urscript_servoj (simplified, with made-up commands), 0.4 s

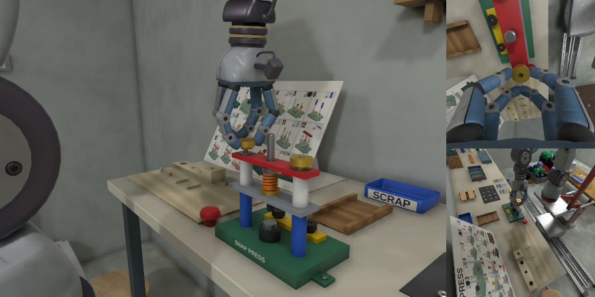R joints -10 4 128 10 46 -167, 669 100 1001, 2 13 -99, -99 17 0, 25, tips 18 -20 146, 18 21 146, -18 4 146, -18 -6 146. Torso joints 374. Camera 325 -316 1104, 57 79 -22, 81 -59 -2
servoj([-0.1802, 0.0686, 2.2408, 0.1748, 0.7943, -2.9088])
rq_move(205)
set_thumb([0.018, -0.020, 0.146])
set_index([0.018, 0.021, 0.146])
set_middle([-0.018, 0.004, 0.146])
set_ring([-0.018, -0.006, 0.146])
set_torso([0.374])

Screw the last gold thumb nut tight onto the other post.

servoj([-0.1818, 0.0786, 2.2488, 0.1776, 0.7747, -2.9121])
rq_move(233)
set_thumb([0.019, -0.018, 0.145])
set_index([0.018, 0.020, 0.146])
set_middle([-0.018, 0.003, 0.146])
set_ring([-0.018, -0.005, 0.146])
